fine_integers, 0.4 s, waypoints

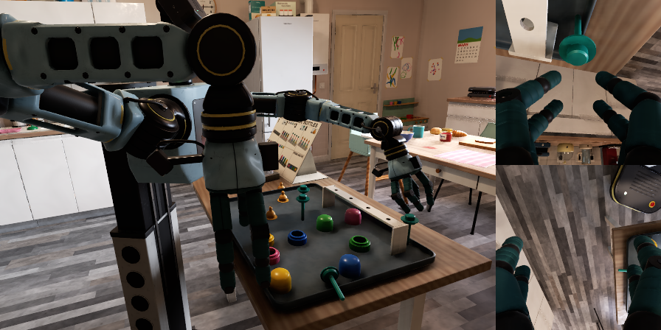R 292 -450 293, 0 0 -100, -34 94 0, 112, tips 19 -66 131, 19 66 131, -19 66 131, -19 -66 131. L 669 35 136, 35 -35 -87, 71 71 0, 35, tips 18 25 132, 19 -26 131, -19 -26 131, -19 25 131. Base. Camera 374 -766 492, -19 94 -29, 98 18 -5
29202,-44997,29284,-5410,30935,-60,11170,1858,-6594,13112,1857,6588,13114,-1857,6584,13116,-1857,-6580,13117,66920,3462,13643,10163,24511,-2692,3483,1826,2548,13163,1857,-2556,13125,-1857,-2571,13081,-1857,2526,13080,0,0,0

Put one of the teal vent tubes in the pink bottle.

29197,-45008,29277,-5408,30929,-63,11170,1858,-6583,13116,1857,6567,13123,-1857,6567,13123,-1857,-6567,13123,66637,3468,10899,10124,24417,-2658,3559,1828,2543,13166,1857,-2569,13153,-1857,-2576,13075,-1857,2516,13077,9,-8,-2
